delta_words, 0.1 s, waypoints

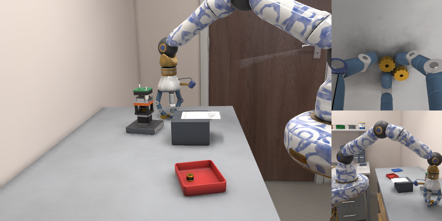R 6 305 1087, 0 100 -1, -77 -1 -64, 33, tips 0 -25 147, 21 12 147, -21 12 147. Base. Camera 322, -1 26 97, 100 4 0

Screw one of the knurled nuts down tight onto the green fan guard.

R right 0 close 7t500505500i497498500m504497500 B500500500
